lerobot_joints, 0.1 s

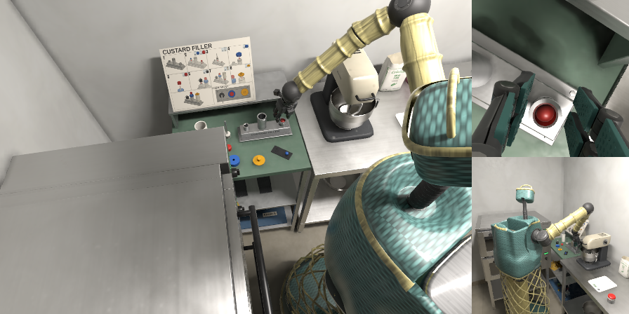R joints 125 27 28 112 85 38 92, 751 -203 100, 30 -7 -95, -23 -97 0, 45. Torso joints 778. Base. Camera 18 475 1213, 49 -26 -83, -57 -82 -8
{"j1.pos": 125.2, "j2.pos": 27.0, "j3.pos": 27.7, "j4.pos": 111.8, "j5.pos": 84.8, "j6.pos": 38.4, "j7.pos": 91.5, "grip.pos": 41, "t1.pos": 778.4, "forward.pos": 0.0, "left.pos": 0.0, "turn_left.pos": 0.0}

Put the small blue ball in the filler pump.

{"j1.pos": 126.9, "j2.pos": 27.4, "j3.pos": 28.0, "j4.pos": 112.7, "j5.pos": 86.3, "j6.pos": 39.0, "j7.pos": 90.0, "grip.pos": 41, "t1.pos": 778.4, "forward.pos": -0.2, "left.pos": 0.0, "turn_left.pos": 0.0}
